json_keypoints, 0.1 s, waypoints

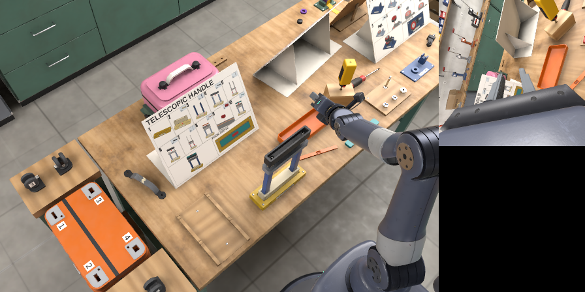R 560 -253 1139, 78 -40 -48, -62 -52 -58, 34. Base. Camera 94 544 2189, 42 -35 -84, -64 -77 0
{"arm": {"points": [466.8, -205.9, 1197.3, 577.3, -239.4, 1154.8, 543.7, -267.3, 1123.6]}, "base": [0.0, 0.0, 0.000]}

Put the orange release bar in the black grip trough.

{"arm": {"points": [479.5, -243.5, 1184.2, 579.6, -281.7, 1123.8, 539.6, -300.4, 1093.3]}, "base": [-0.3, 0.5, 0.000]}
